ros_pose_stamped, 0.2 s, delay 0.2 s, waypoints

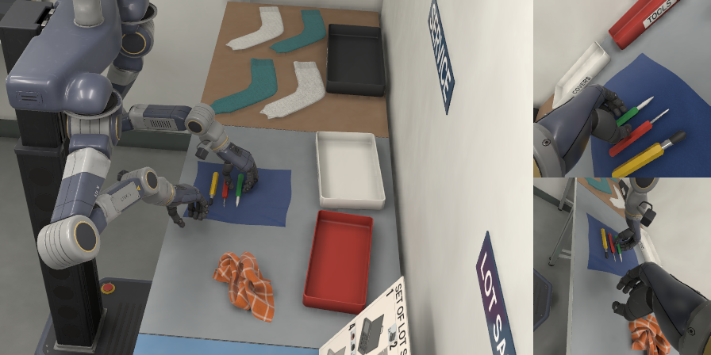R 260 -117 882, 18 1 -98, 55 83 11, 24, tips 15 27 124, 21 67 126, 4 66 125, -13 67 122, -27 69 109. L 373 99 818, 0 0 -100, -100 9 0, 24, tips 15 -27 124, 21 -66 125, 4 -66 125, -13 -67 121, -28 -68 109. Base. Camera 509 -1517 2175, -3 78 -63, 100 7 4
right_pose: {position: {x: 0.2598, y: -0.1168, z: 0.8824}, orientation: {x: 0.293, y: 0.952, z: 0.032, w: 0.083}}
right_gripper: {position: 0.0244}
right_thumb: {thumb_x: 0.0152, thumb_y: 0.0270, thumb_z: 0.1244}
right_index: {index_x: 0.0214, index_y: 0.0665, index_z: 0.1259}
right_middle: {middle_x: 0.0043, middle_y: 0.0661, middle_z: 0.1249}
right_ring: {ring_x: -0.0126, ring_y: 0.0670, ring_z: 0.1220}
right_little: {little_x: -0.0275, little_y: 0.0690, little_z: 0.1093}
left_pose: {position: {x: 0.3731, y: 0.0992, z: 0.8184}, orientation: {x: 0.674, y: -0.739, z: -0.002, w: 0.001}}
left_gripper: {position: 0.0242}
left_thumb: {thumb_x: 0.0148, thumb_y: -0.0269, thumb_z: 0.1242}
left_index: {index_x: 0.0208, index_y: -0.0662, index_z: 0.1251}
left_middle: {middle_x: 0.0038, middle_y: -0.0661, middle_z: 0.1250}
left_ring: {ring_x: -0.0127, ring_y: -0.0670, ring_z: 0.1215}
left_little: {little_x: -0.0279, little_y: -0.0684, little_z: 0.1093}
base: {forward: 0.0000, left: 0.0000, turn_left: 0.000}

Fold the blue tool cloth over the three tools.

right_pose: {position: {x: 0.2551, y: -0.0470, z: 0.8724}, orientation: {x: 0.163, y: 0.982, z: 0.028, w: 0.094}}
right_gripper: {position: 0.0656}
right_thumb: {thumb_x: 0.0151, thumb_y: 0.0063, thumb_z: 0.1244}
right_index: {index_x: 0.0214, index_y: 0.0872, index_z: 0.1257}
right_middle: {middle_x: 0.0043, middle_y: 0.0872, middle_z: 0.1250}
right_ring: {ring_x: -0.0127, ring_y: 0.0876, ring_z: 0.1221}
right_little: {little_x: -0.0270, little_y: 0.0870, little_z: 0.1094}
left_pose: {position: {x: 0.3625, y: 0.1085, z: 0.8484}, orientation: {x: 0.621, y: -0.784, z: 0.003, w: -0.012}}
left_gripper: {position: 0.0633}
left_thumb: {thumb_x: 0.0148, thumb_y: -0.0062, thumb_z: 0.1242}
left_index: {index_x: 0.0208, index_y: -0.0870, index_z: 0.1252}
left_middle: {middle_x: 0.0038, middle_y: -0.0861, middle_z: 0.1250}
left_ring: {ring_x: -0.0127, ring_y: -0.0864, ring_z: 0.1215}
left_little: {little_x: -0.0275, little_y: -0.0871, little_z: 0.1095}
base: {forward: 0.0004, left: -0.0003, turn_left: 0.000}
